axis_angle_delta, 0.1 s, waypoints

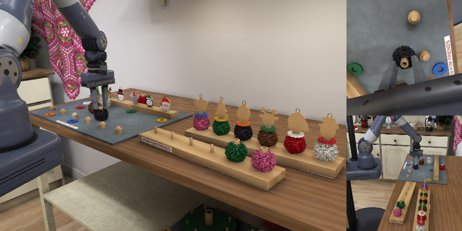R 475 32 68, 0 0 -100, -94 34 1, 30. Base. Camera -386 -686 348, 86 42 -29, 43 -90 -3

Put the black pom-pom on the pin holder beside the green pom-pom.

rotation: -0.34 0.94 -0.02 0.4
base: 0.0 0.0 0.0
